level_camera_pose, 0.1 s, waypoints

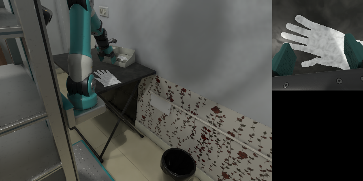R -176 397 1068, 16 95 27, 89 -2 -46, 88. Camera 1251, 3 51 86, 100 -5 0
R456599517516595527589498454088

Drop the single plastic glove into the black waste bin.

R454601510520596522576499435088
